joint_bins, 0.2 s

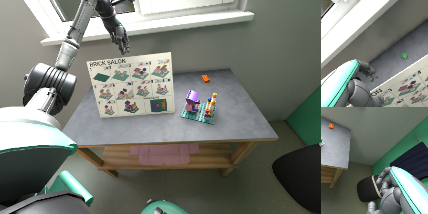R joints 63 113 -17 138 103 -72 40, 380 -298 355, 1 0 -100, 100 0 1, 28, tips 16 17 107, 16 76 108, 7 43 74, -10 40 66, -22 40 59. L joints 80 58 -28 71 48 -105 24, 566 516 297, -23 -12 -97, -82 -51 26, 43, tips 15 -18 124, 24 -76 125, 6 -75 125, -10 -40 66, -22 -39 60. Torso joints 172. Base. Head 32 36. Camera 168 47 514, 54 43 -72, 52 -85 -12

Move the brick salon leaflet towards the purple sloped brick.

128 128 128 128 128 128 128 74 128 128 128 128 128 128 128 128 128 128 128 128 128 128 128 142 122 127 130 124 113 130 159 128 133 128 128 123 128 128 123 128 128 128 128 128 128 128 128 128 128 128 128 128
